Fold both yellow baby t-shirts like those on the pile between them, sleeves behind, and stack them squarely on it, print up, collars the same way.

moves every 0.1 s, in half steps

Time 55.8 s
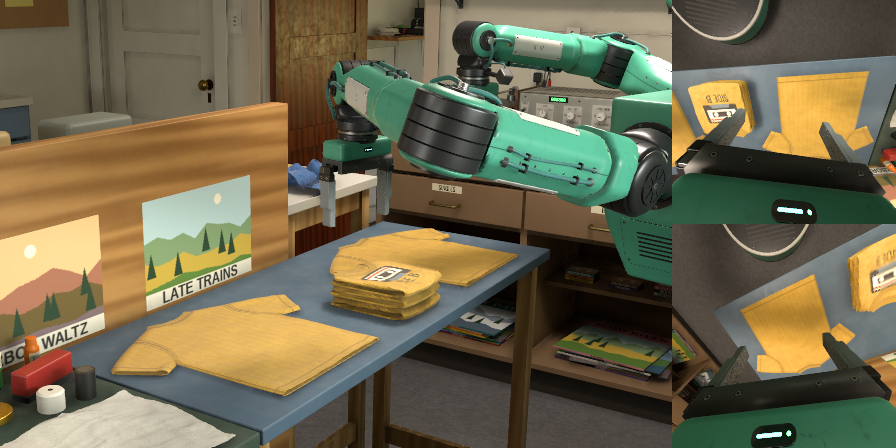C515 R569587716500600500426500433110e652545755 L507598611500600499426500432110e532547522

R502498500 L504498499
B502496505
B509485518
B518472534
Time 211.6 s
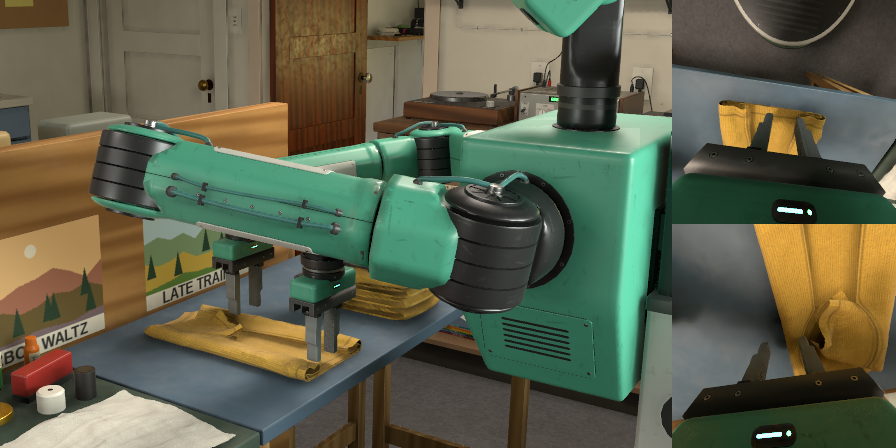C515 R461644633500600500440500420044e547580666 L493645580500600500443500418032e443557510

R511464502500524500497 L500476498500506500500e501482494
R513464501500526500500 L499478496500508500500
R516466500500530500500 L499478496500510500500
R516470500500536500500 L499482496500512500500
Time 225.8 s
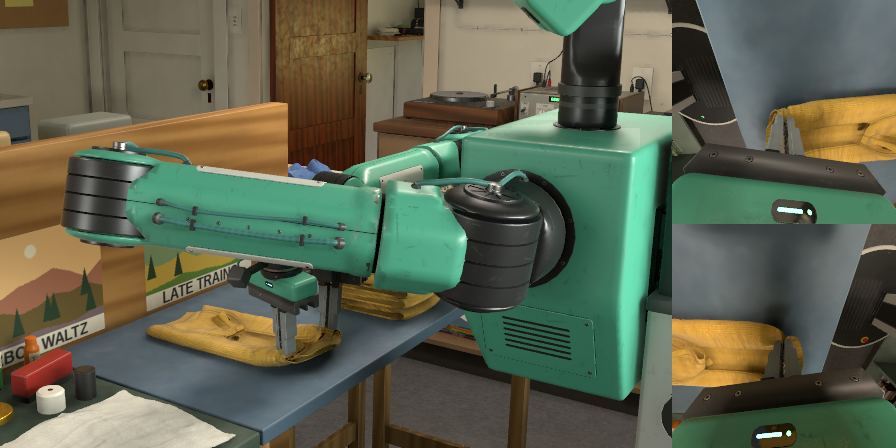C515 R496641602494600492594503466003e561583674 L479641577505600508432498573003e439561493

R482464512498504500500 L482462512500496500500
R479462515500504500500 L479460515500496498500
R475462516500506500500 L477462518500496498500
R470462519498506500500 L472464519502494500500
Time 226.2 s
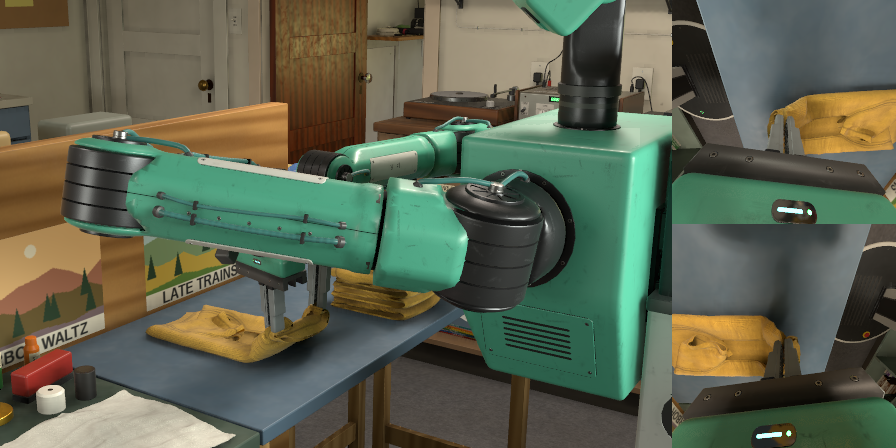C515 R491633606494599491593502463003e560579674 L474633580506599508430499571003e439558492

R468464522498504499500 L468466522502494500500e503486503
R464466523498504500500 L465466525500494498500e504484509
R460468524500506500500 L461468527500496498500
R459472528500506500500 L458472530502494500500
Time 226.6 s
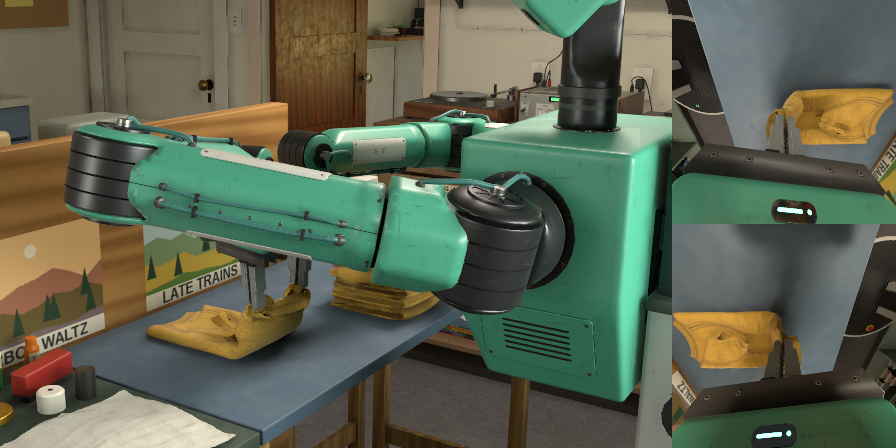C515 R484626610494599490592501460003e558576673 L467627585507599508427499569003e440555493

R455476529498506500500 L456476531502494500500
R453482529498506500500 L456480533500494500500
R454486531498506500500 L454486533500494498500
R454490531498506500500 L454490533e504500528
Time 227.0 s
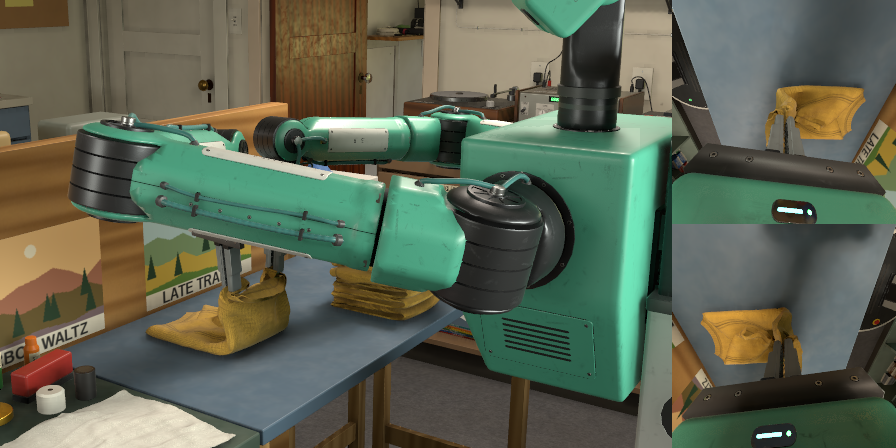C515 R473621618494599489589500455003e554574671 L456622593508599509424500565003e440555497

R452494532500506500500 L454496533502496500500
R453500529500506500500 L456500533502494500500
R455506529498506500500 L456506531500494498500
R457512528499506502500 L458512530500494498500
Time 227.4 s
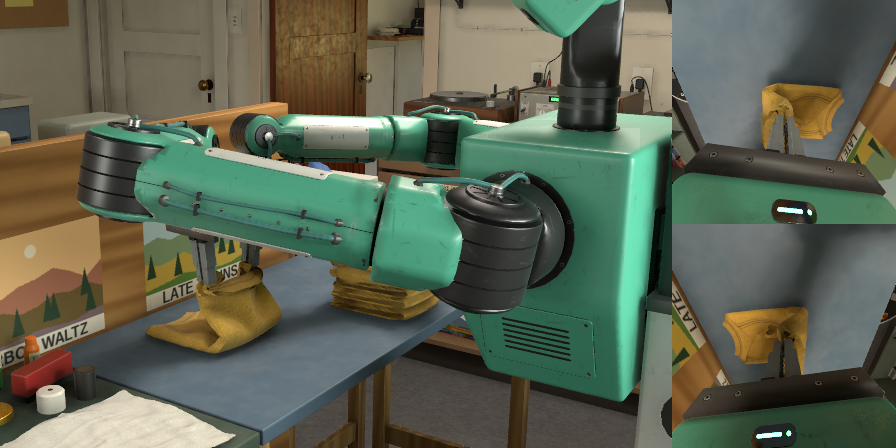C515 R462622624495599488588499452003e550574668 L445623600509599510422501563003e441557503

R459514528500506502500 L460514530502494500500
R464518523500506500500 L465518527502494500500
R466522520498506500500 L467522524500494500500e507516531
R470524519498506500500 L470524521500496500500e507516531
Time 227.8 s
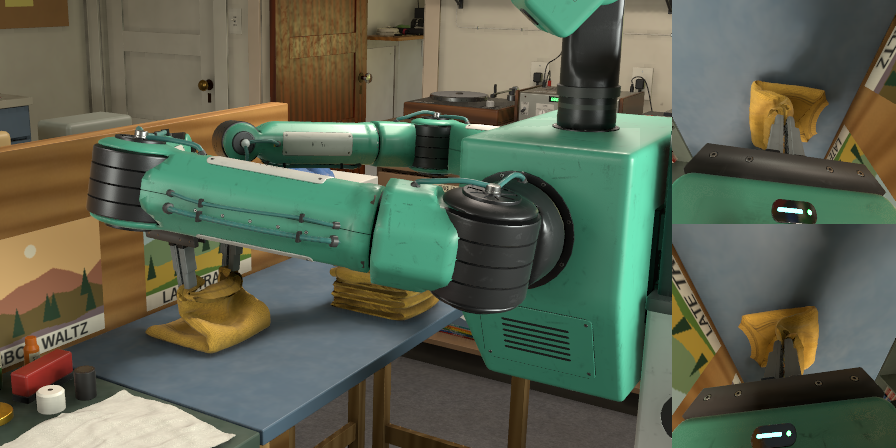C515 R454626630494599487585498448003e545576665 L437627606510599510419502559003e442560509

R473526518 L475526518500496500500e506522525
R479528515500504500500 L479528515501494498500e504526528
R480530511498506500500 L481528515
R484528510 L484528512500496500500
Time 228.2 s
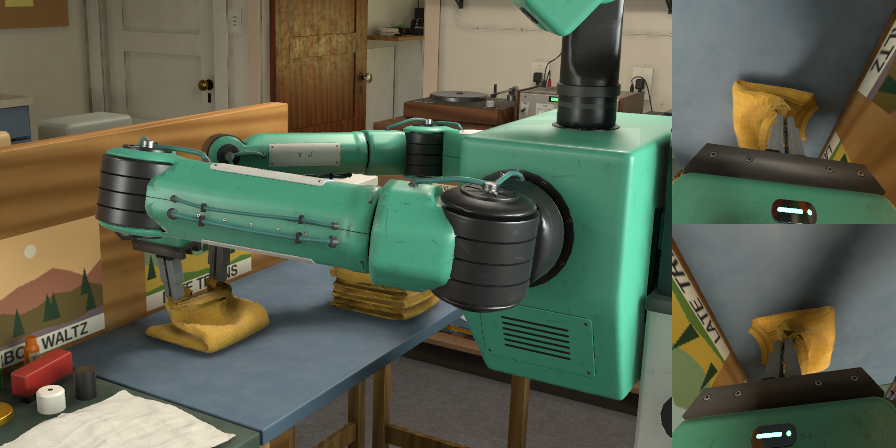C515 R448633634494599486583497445003e542579662 L431633609511599511418503557003e443565514

R488526509500504500500 L488528509500496500500
R491526506500504500500 L492526508502496500500
R493526504500504500500 L493524506502496500500
R495522503500504500500 L495522503500496500500
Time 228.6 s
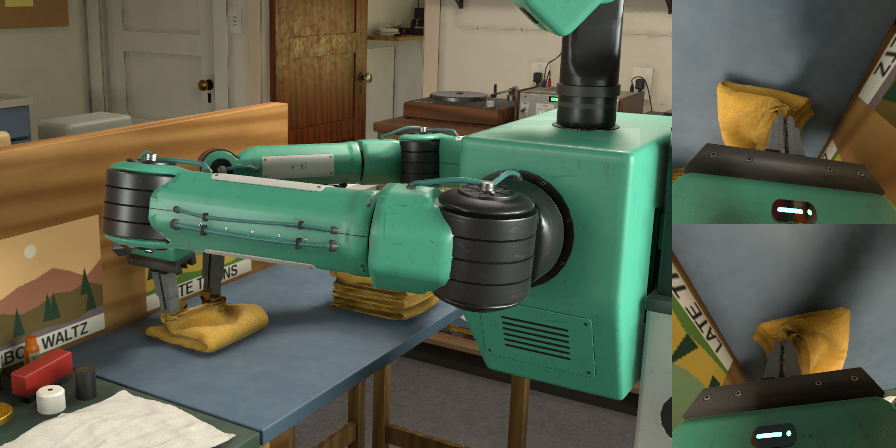C515 R445639635494599486582497443003e540582660 L429640611511599511416503554003e443569516

R499518502 L496520501
R500510500 L500510500
hold
hold
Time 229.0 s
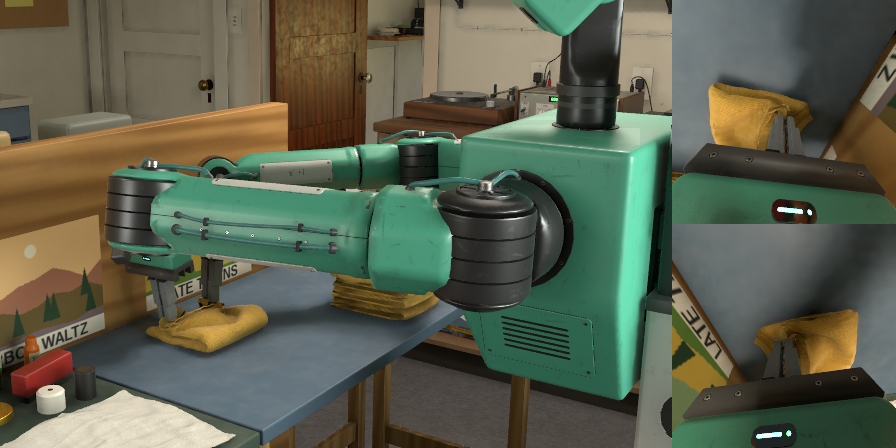C515 R445642636494599486581497442003e540584659 L428643612511599511416503553003e444571517

L502498500
R502498500
R502498500498500500510 L502498500500500498510
R502496500498500500508 L501494498502500500508
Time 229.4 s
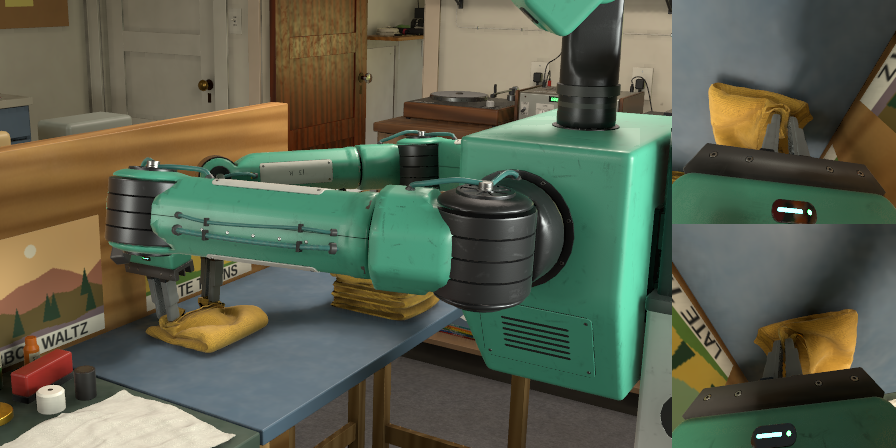C515 R445642636494599485581497442006e540584659 L428643612511599511416504553013e444571517

R502494500500502502516 L501492498502500501509
R502492500503500503500 L501492498503500503500
R502492500503498503512 L503492497503502503522
R502492500503498503500 L503492497
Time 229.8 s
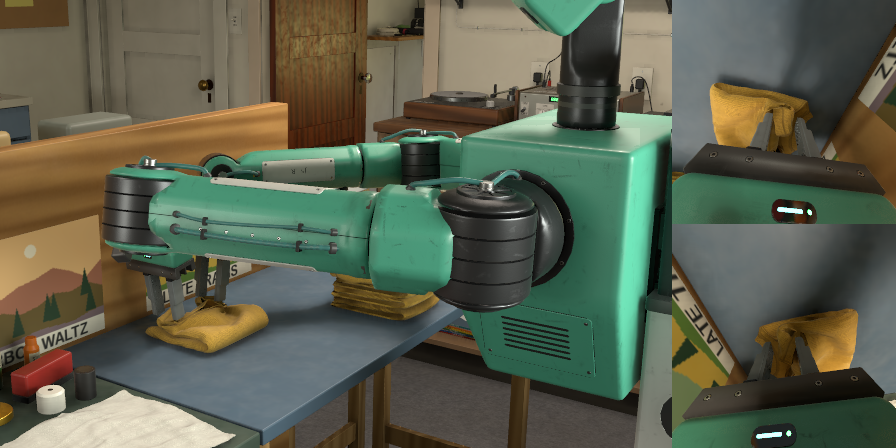C515 R445640636492599486582499442034e541583660 L428641611510599513416501554033e443570516

R502492500503498503513 L501494498501502504513
L502494500
R502494500500500502515 L502494500502502501515
R502494500501498504500 L501494498502502501500e500496502
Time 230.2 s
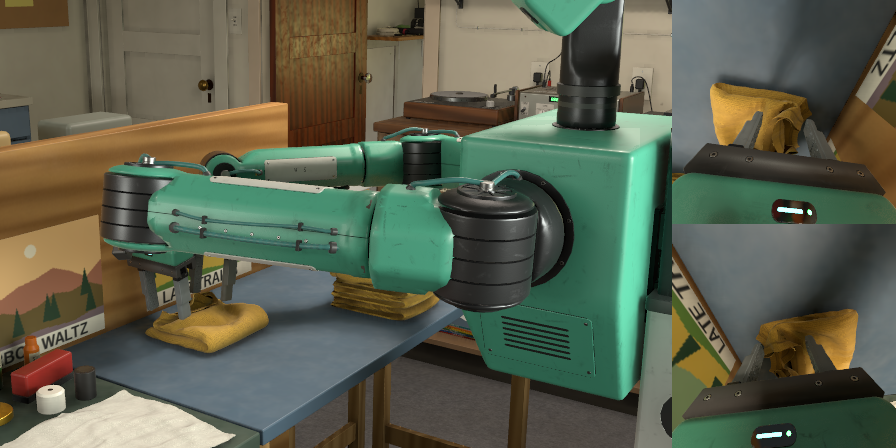C515 R445640636490599487582501443062e541583661 L428640612508599514417499555062e443569515

R502494500503498503516 L501496498503500503516
hold
R501496498500500502500 L501496498500502502500
hold
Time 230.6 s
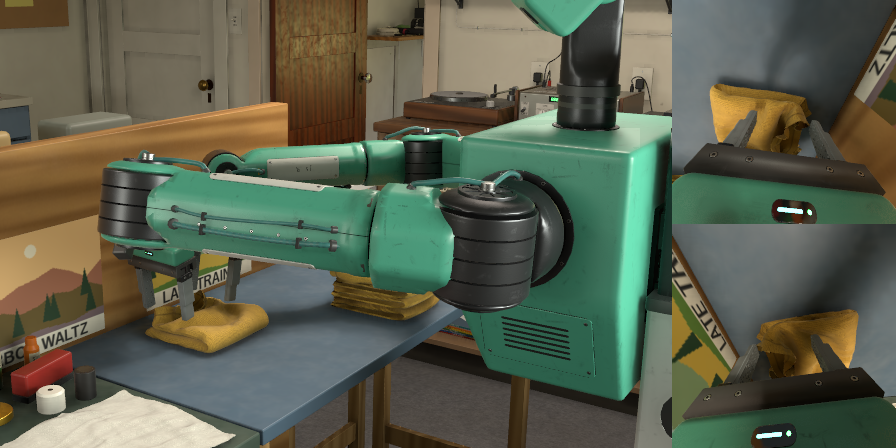C515 R445639636488599488583503444078e542582662 L428640611507599515417497556078e443568514

hold
hold
hold
L504498499
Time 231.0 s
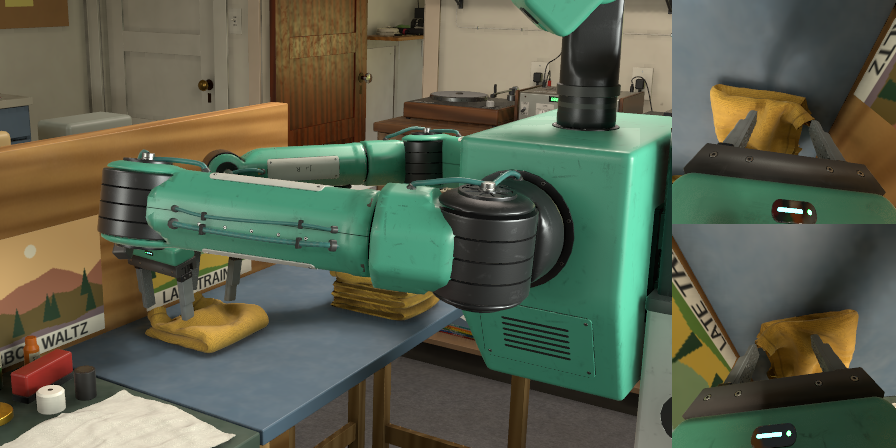C515 R445639636488599488582503444078e542583662 L428640611507599515417497556078e443568514

hold
hold
L502496500
hold
L502498500
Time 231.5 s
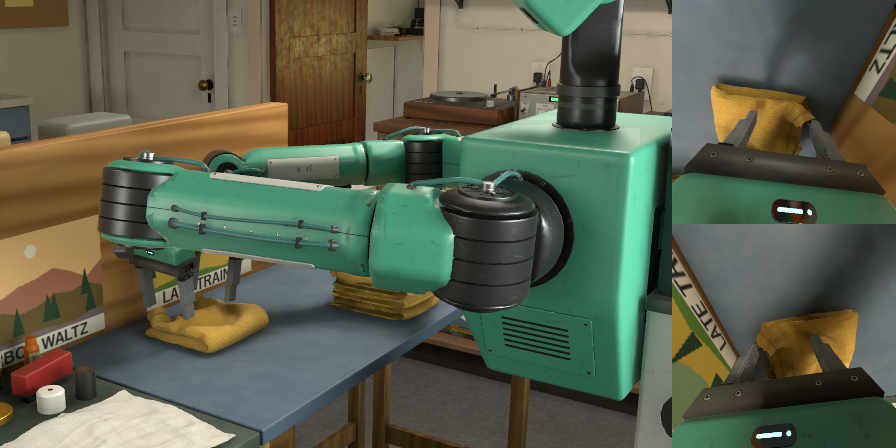C515 R445639636488599488582503444078e542583662 L428640611507599515417497556078e443568514

hold
R502496500 L502496500
R502486500502498501500 L501486498502500501500
R502476500504498501494 L501476498503500503494
R502474500505500503500 L501474498503498505500
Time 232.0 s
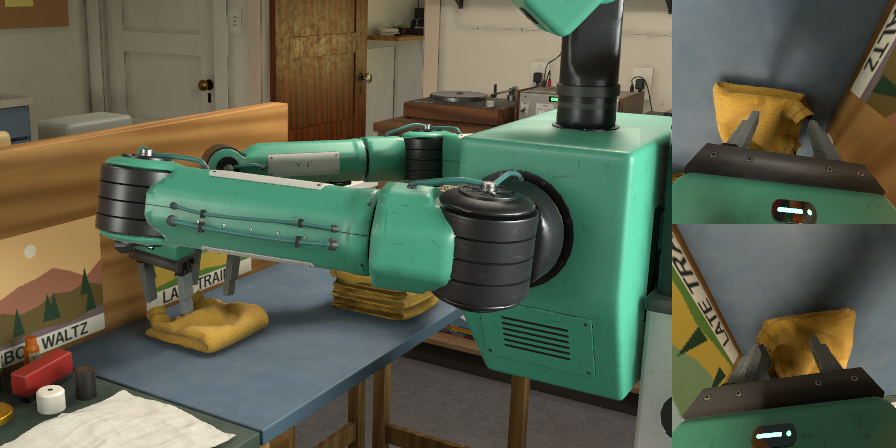C515 R445636636488599490583505444072e542581662 L428637611505599516417495556072e443567513

R502480500503500503488 L501478498503498503488
R502488501503500503500 L501488498503500503500
R502494501503500505469 L499496496503500505469
R504500501504500507500 L499500496503500505500
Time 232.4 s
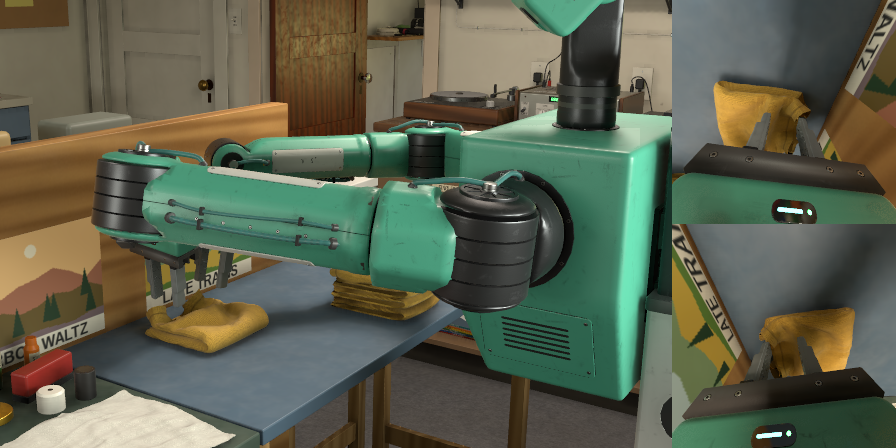C515 R445634637484598492583509444030e543580663 L428635611501598518417491555030e442565511

R506502499504500507461 L501500496503500505461
R506502499503500505500 L503502495504500507500
R504504501503500505500 L503504495504500507500
R502508501503500505500 L499506496506500507500
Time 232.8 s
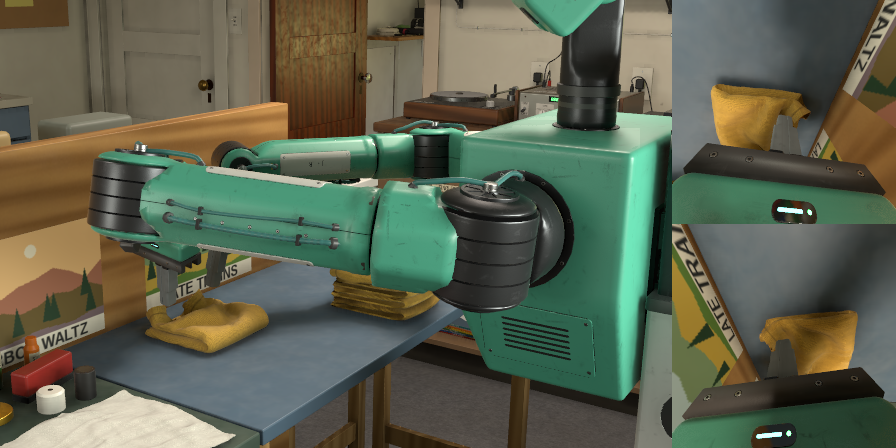C515 R446635637479598495582514445000e546580665 L428636610496598521418485555000e441565509

R502512501505500505500 L498510499505500505500e500500498
R499516502505500505500 L496516499503500505500
R497522505503500505500e498506499 L497520503503500505500
R496524507503500505500 L495524503503500503500
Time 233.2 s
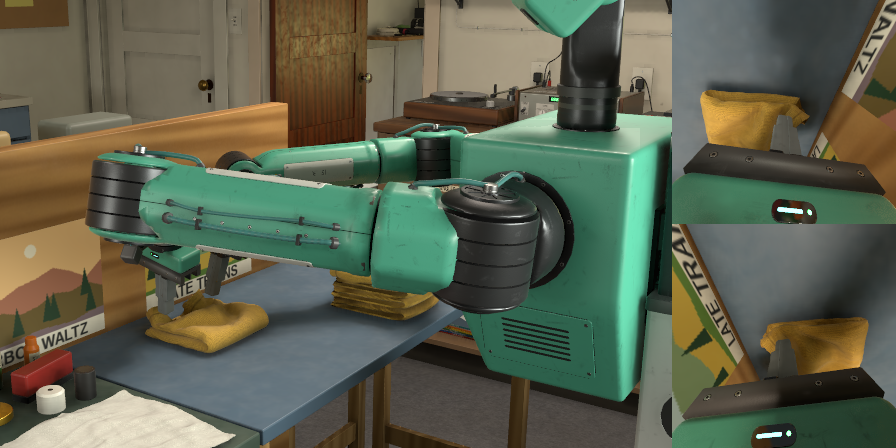C515 R445639637476597498582519445000e547581666 L427639611493597524418481554000e441565508

R493520506 L493522504503500503500
R493516506501500504500 L491516504
R492512508 L491512504500500502500
R492508508 L491510504500500502500
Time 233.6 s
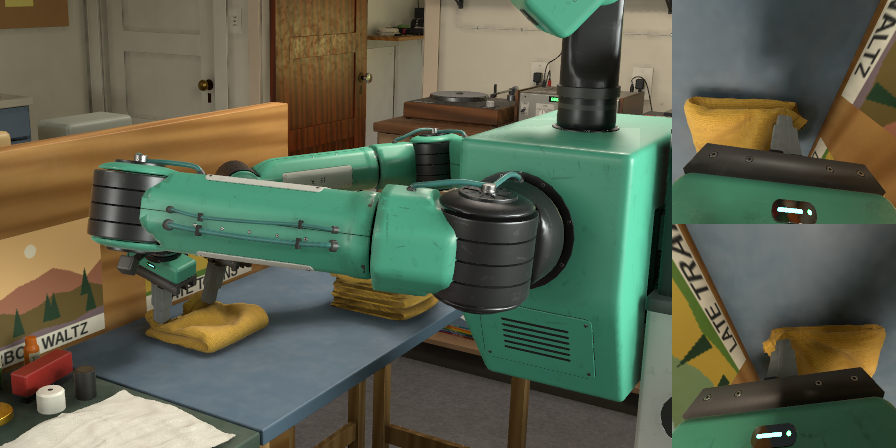C515 R443643640474597499581521446000e547583665 L425644612491596525419479554000e441568509

R491508506502500501500 L489508507502500501500
R491508506 L489506505
R493506506500500502500 L491506504500500502500
R496506507 L495506503
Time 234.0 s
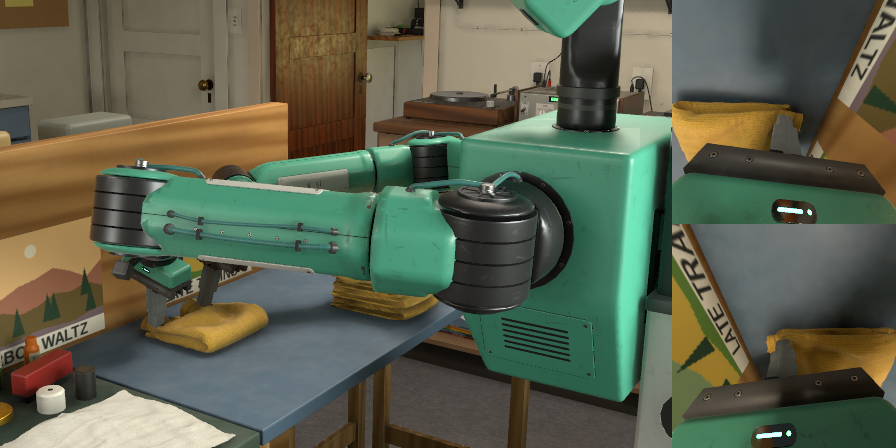C515 R441645641473596500581523446000e545584664 L422646613490596525419478554000e442570510

R497506507 L495506503
R497504503 L494506501
R498504500 L498504500
R500502500 L500502500
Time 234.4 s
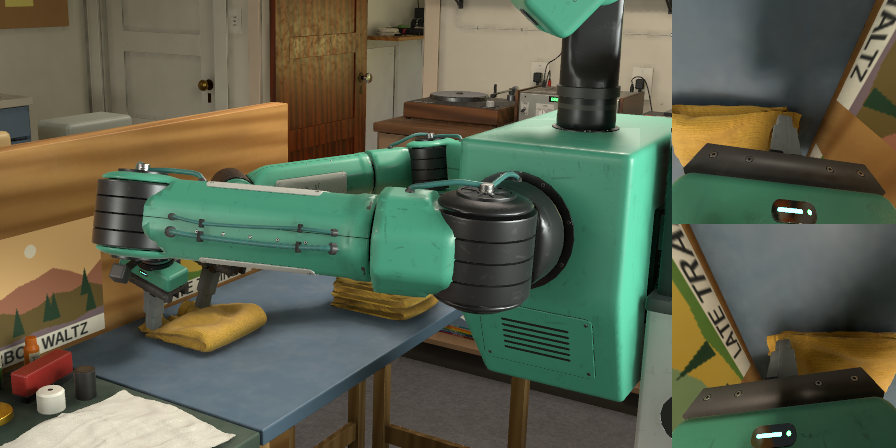C515 R440647642473596500581523446000e545585664 L421647613490596525419477554000e442571511

hold
L502498500
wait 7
R500492500 L501494498
R502486500 L501490498
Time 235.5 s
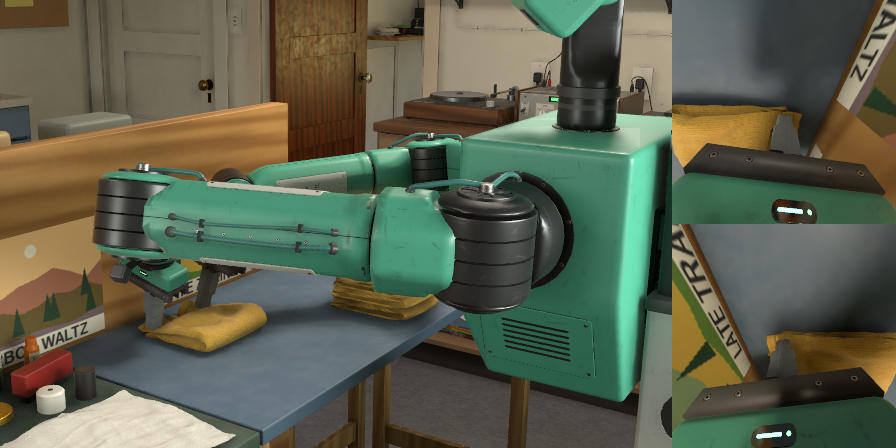C515 R440647642473596500581523446000e545585664 L421647613490596525419477554000e442571511

R501484498 L502486500
R503482497 L504484499
R503480497500500498500 L503482497500502498500
R504478499 L503478495
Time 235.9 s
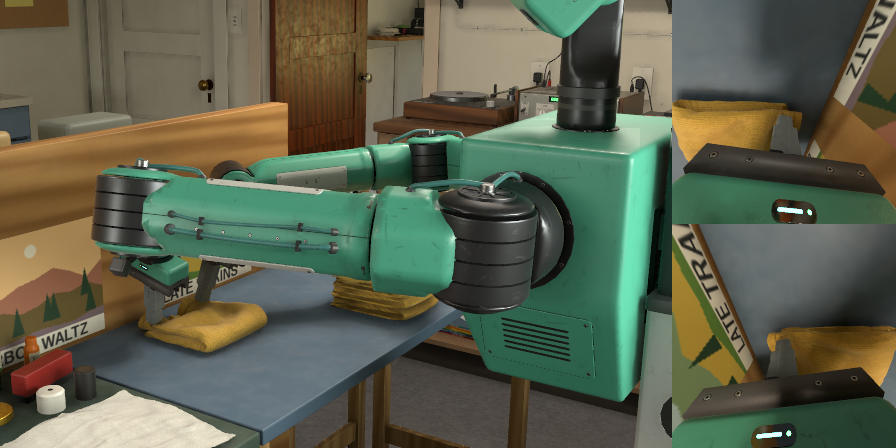C515 R440643642473596499581522446000e545583664 L421644613491596525419478555000e442569511

R503478497500500498500 L503476495500500498500
R505478497 L505472495e501484504
R507476494500500498500 L506466490497496497500
R508472492499500496500 L507460484497494495500
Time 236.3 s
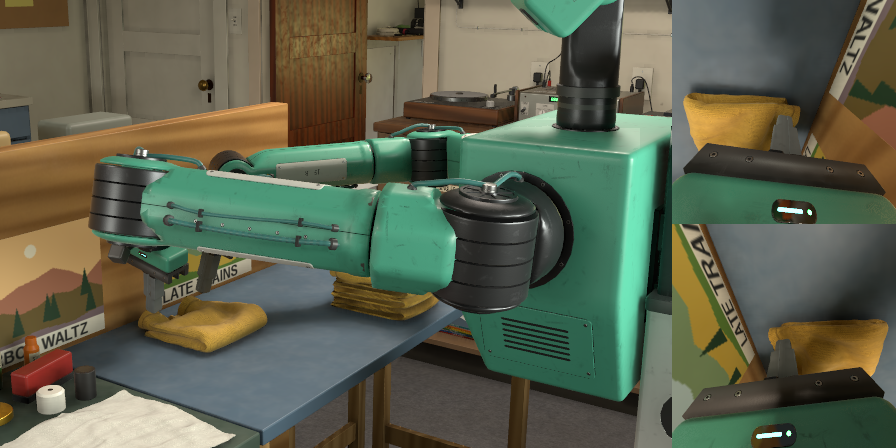C515 R441638641475597499581521445000e545581664 L422638612492597524418480554000e442566510

R509470486499500494500 L509454475494488491500
R510472479499500494515 L509450467493484487515
R511478477501502494500 L514452462493480487500
R513484475501502494511 L515456458493476489508
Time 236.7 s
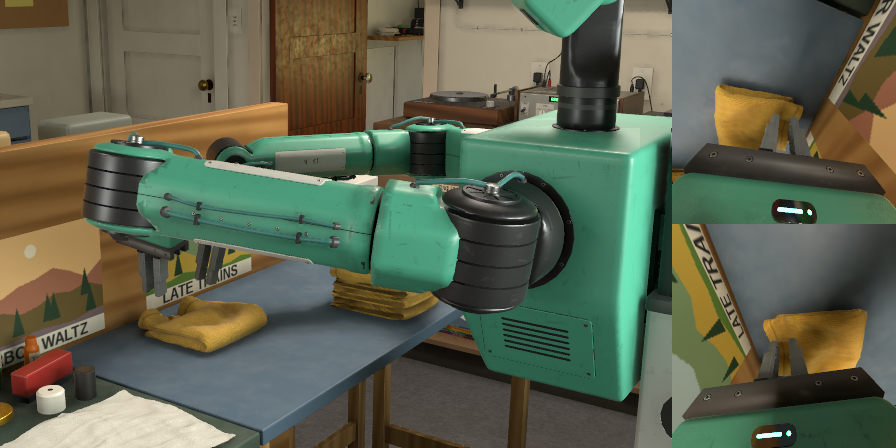C515 R443633638479598499582517445015e544578663 L424628606498598520411489545015e441561505

R514492470501500494500 L522462452491470490500e498472474
R517498467500500492506 L529464446491464490503e499468467
R522498462500500492500 L539468436491456490500e498468455
R525498457503500493506 L545470428490450490503
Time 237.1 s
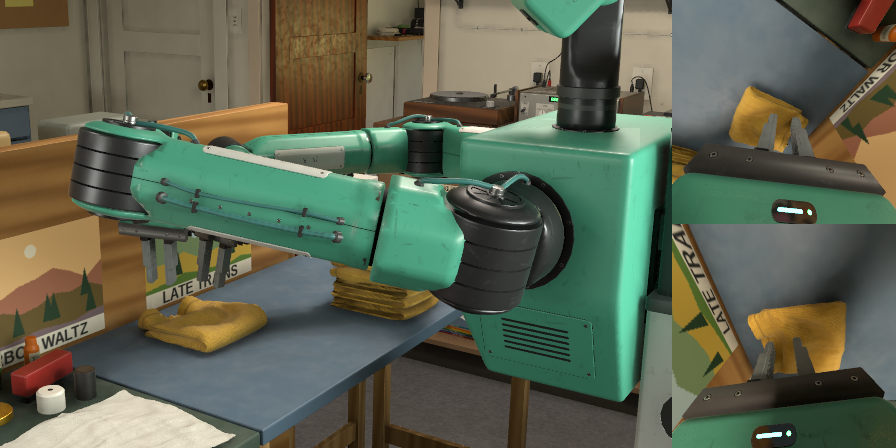C515 R446632631484599499582512445027e542577662 L430621594501599514402498519021e440554496

R524498453503500493500 L548472423490446492500
R525500455501502494505 L551472420490442494500
R525500457501502494500 L551474418490442494500
R525500459501500494500 L547476419491446496500e507472443
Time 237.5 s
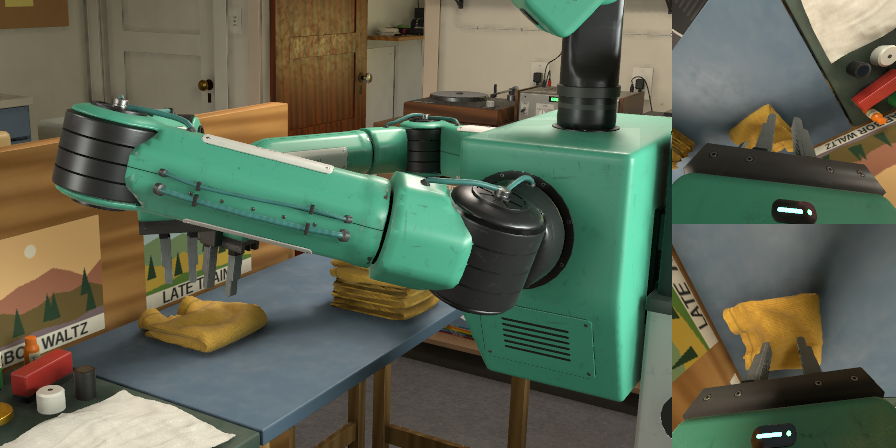C515 R451633621489599500582509444038e541576661 L441615578502600507403504477024e441548482

R521500466501500494500 L540478423491450498500e509472442
R518502473501500496503 L532478427493456497500e510480444
R517502478501500498500 L523478431496462499500
R514504482501500498500 L516480437496468501500
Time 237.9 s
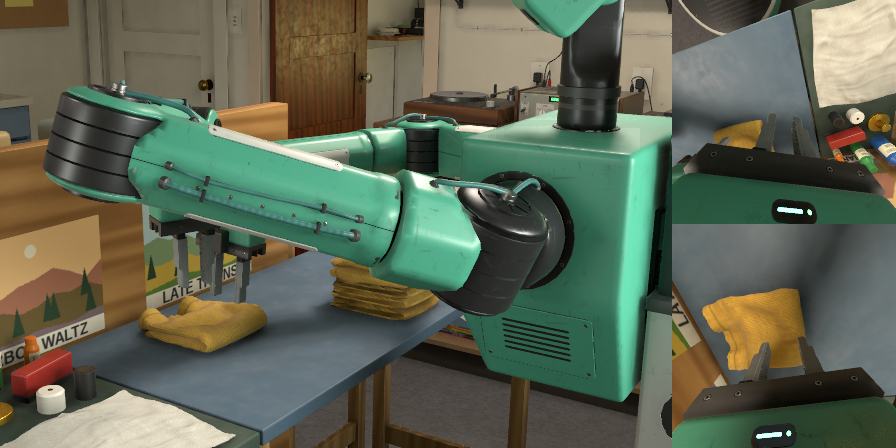C515 R455633615492600501583507444041e539576660 L447611563502600504414503449024e443543469

R513506485501500498500 L512480438496472501500
R513508485501500498500 L510480438498474500500
R511508487501500498500 L506482439498476500500
R510508490 L503484442498478500500
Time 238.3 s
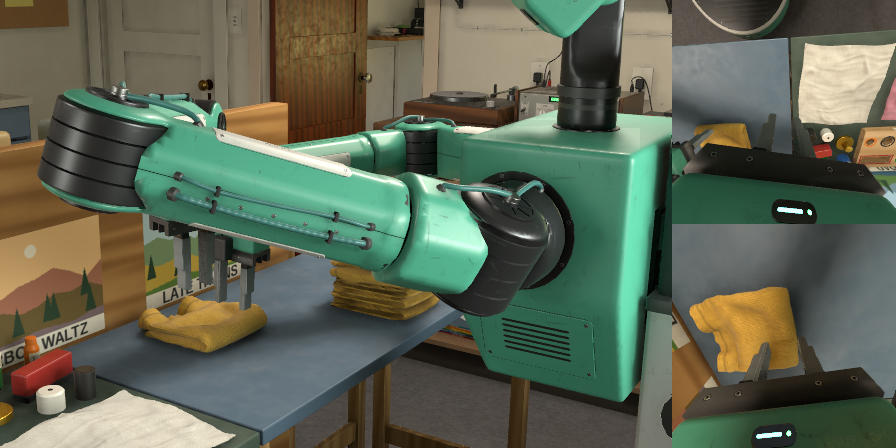C515 R457635611494600503583506444041e539577659 L450607548500600502429502430024e446542456

R508510492500500498500 L502486446498480500500e515500451
R509512494 L500486449498482500500
R507510496 L499486453498486500500
R507510496502500500500 L498488455498488500500
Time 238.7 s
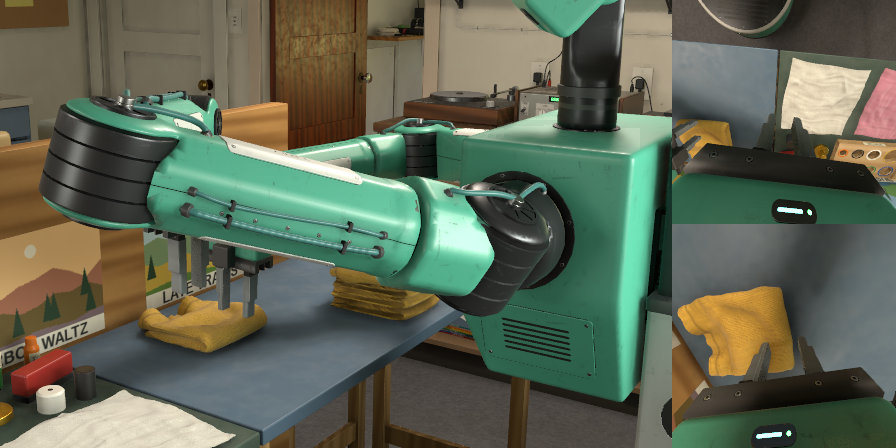C515 R459638610495600502583505444041e538578659 L450604537500600501439501421024e450543444

R505510497 L495490460498488500500
R503508497 L496492466498492500500
L500494482500496500500
L501496496500498500500
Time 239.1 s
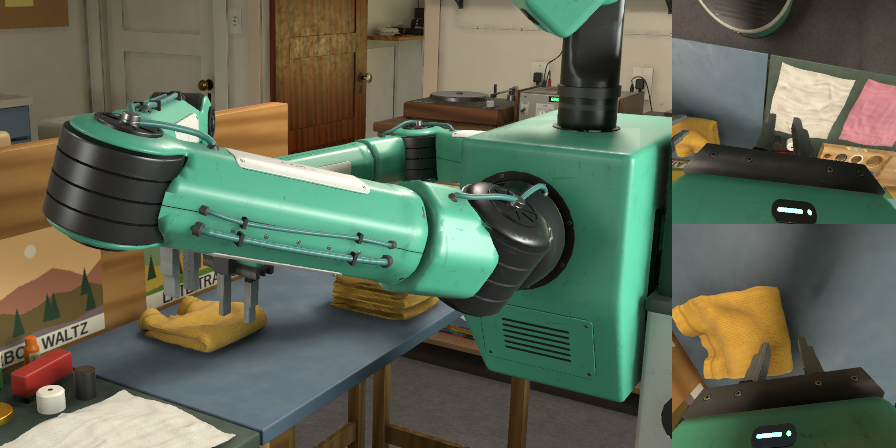C515 R459640609496600503583505444041e538579659 L449603530500600500444500417024e452545438

R504498501
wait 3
R502498501
hold
hold
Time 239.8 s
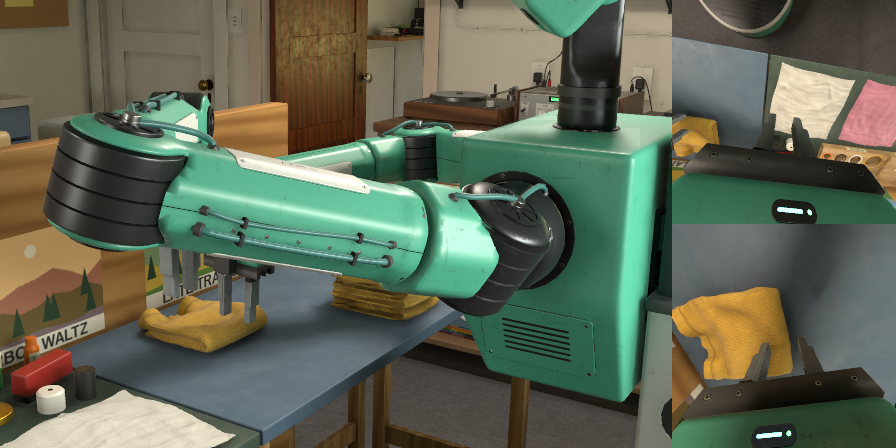C515 R459640609496600503583506444041e538579659 L449603530500600500444500417024e452545438

R502498501
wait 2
R499502504
R496508507
R496514507
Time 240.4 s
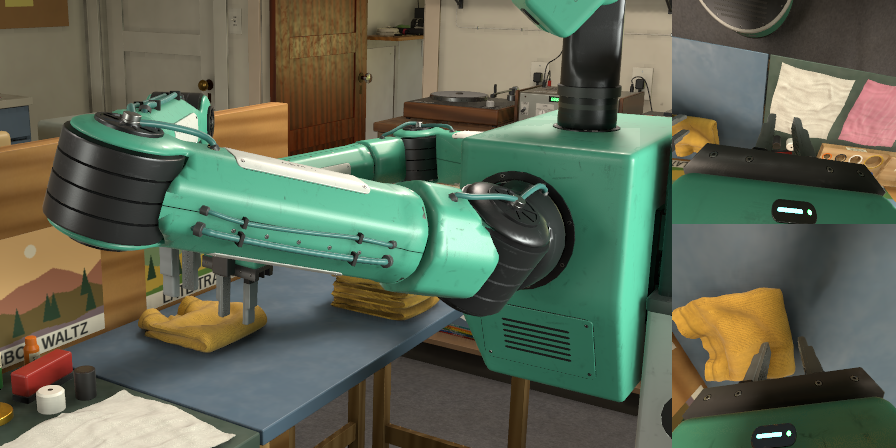C515 R458641610496600503583505444041e538579659 L449603530500600500444500417024e452545438

R497518507498500500500
R499520504
R500520502500500500500
R502518500
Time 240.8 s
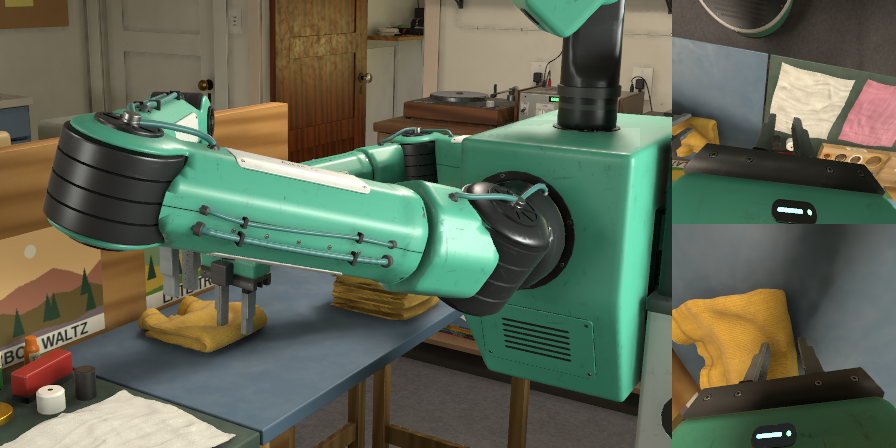C515 R458645611496600503583505444041e538582658 L449603530500600500444500417024e452545438

R502516500
hold
hold
hold
hold
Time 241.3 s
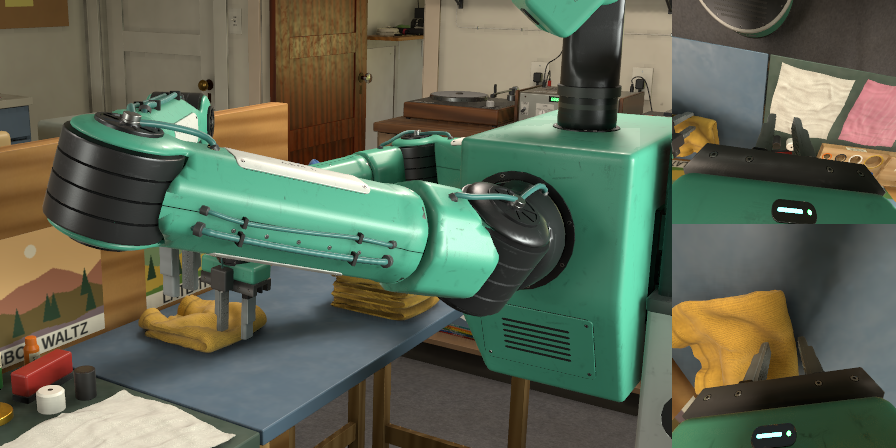C515 R458647611496600503583505444041e538583658 L449603530500600500444500417024e452545438

R502500501
R502502501
R502504500
R502504500
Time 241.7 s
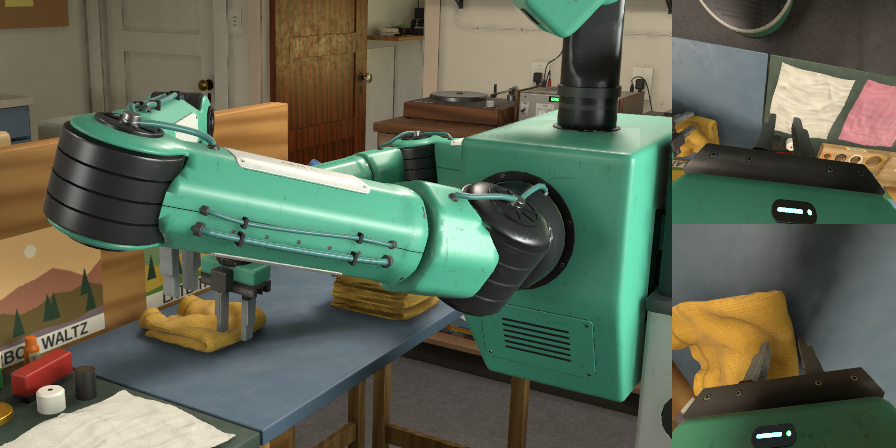C515 R458648611496600503583505444041e538583658 L449603530500600500444500417024e452545438

R502504500
R502504501
hold
hold
R502504500500500500497
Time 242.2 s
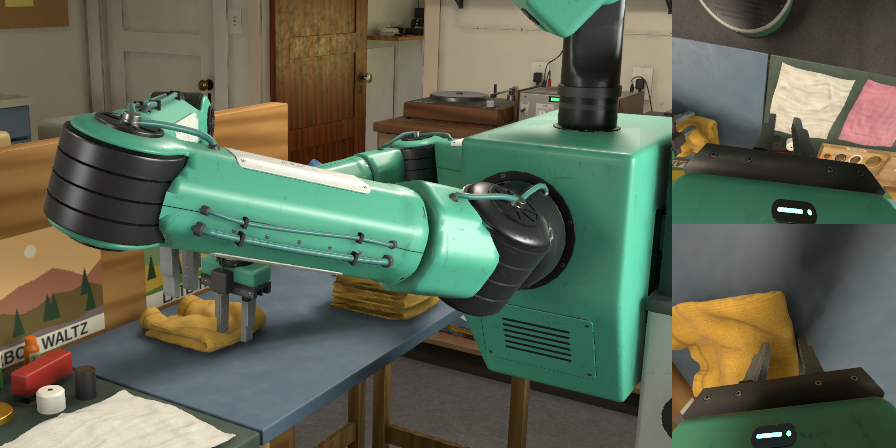C515 R458648611496600503583505444041e538584658 L449603530500600500444500417024e452545438

R500504502
R500504502498500499496
R499504502
R499504502500500500494
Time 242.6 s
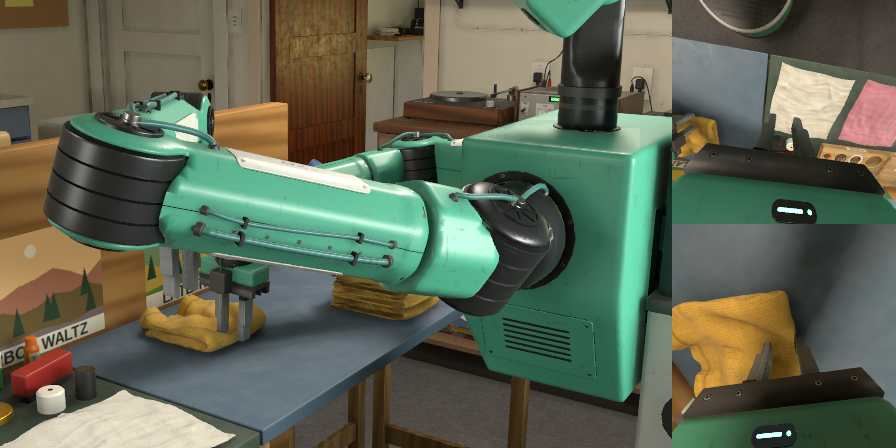C515 R457649611496600502583505444034e538584658 L449603530500600500444500417024e452545438

R499504502
R500504502500500498496
R499504502
R500504502500500500496
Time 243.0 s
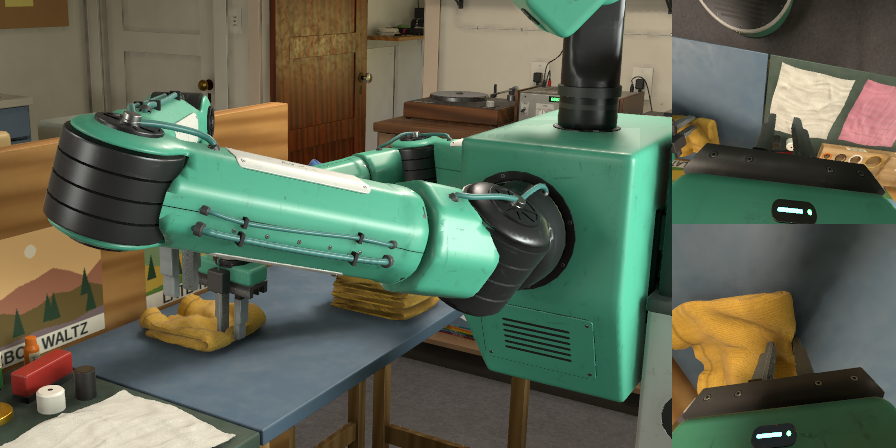C515 R456648612496600503583505444025e537584657 L449603530500600500444500417024e452545438

R500504502
R499504502498500499496
R499504502
R499504502500500500494
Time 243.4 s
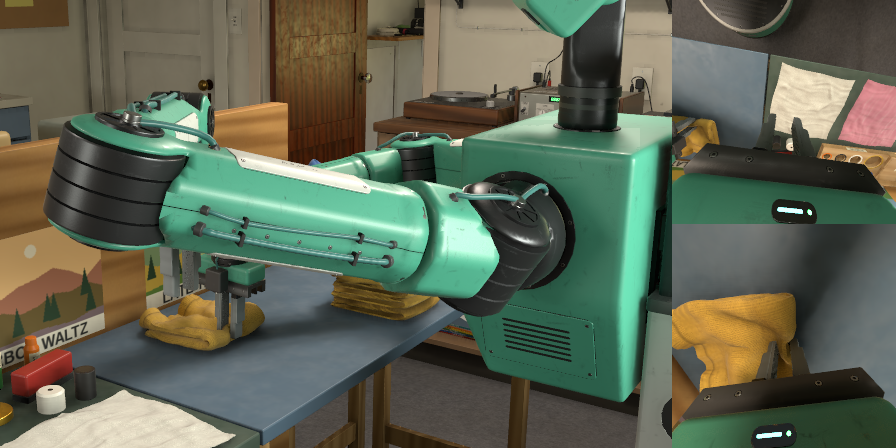C515 R455648612496600502583505444018e537584657 L449603530500600500444500417024e452545438

R499506502
R499506502500500500496
R499504502
R499504502500498500496
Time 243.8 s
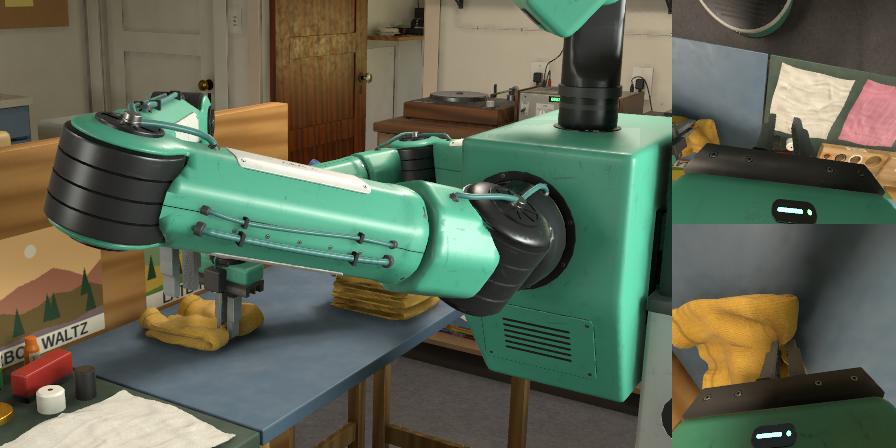C515 R455648613495600503583505444011e537584657 L449602530500600500444500417024e452545438

R499504504
hold
R500504502
hold
R500504502
hold
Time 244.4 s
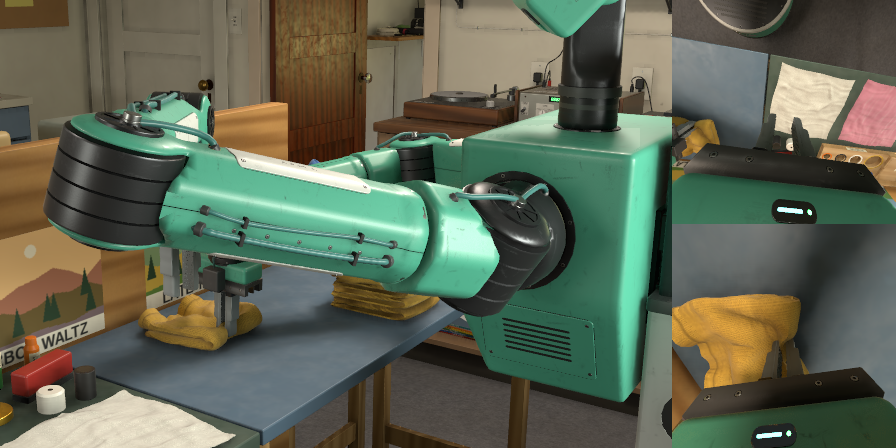C515 R454648613495600503583505445008e537584657 L449602530500600500444500417024e452545438

hold
hold
hold
hold
hold
hold
hold
hold
hold
hold
hold
hold
hold
hold
R502506501
hold
R502504501
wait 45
R500496502500502498500
R500484502
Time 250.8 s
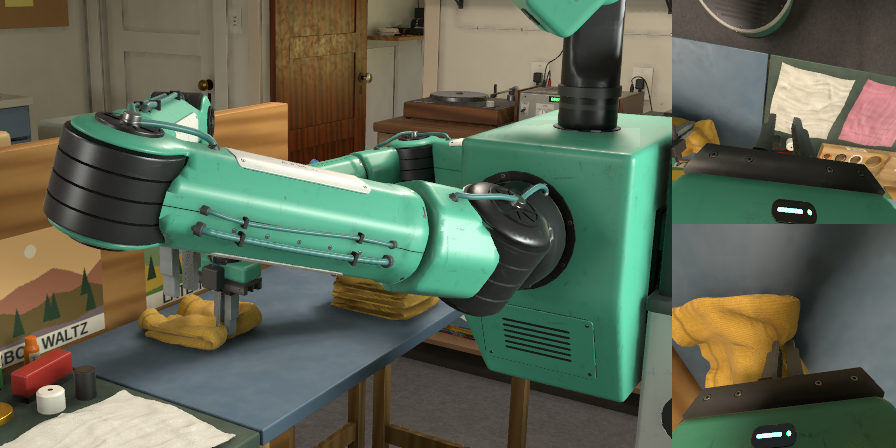C515 R454647614496600503583505444008e537583656 L449603530500600500444500417024e452545438

R499476502
R499470502
R499464502
R497462503
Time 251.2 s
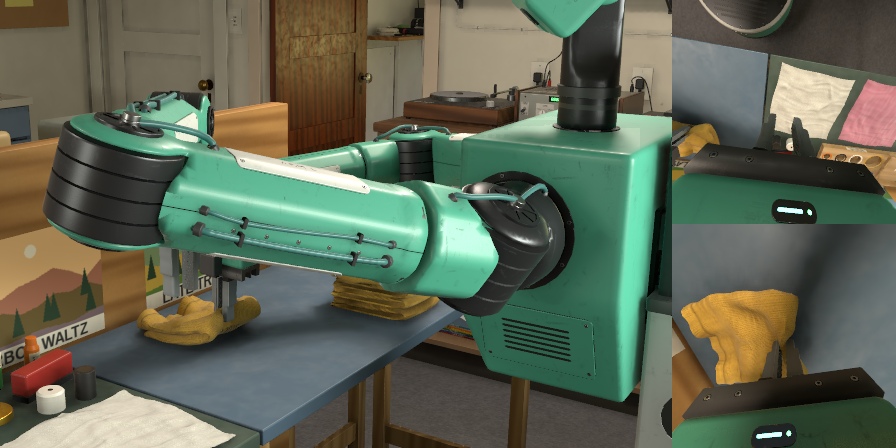C515 R453641614496600503583504444007e536581657 L449602530500600500444500417024e452545438

R493458506
R492456508
R488456511500500502500
R485456514
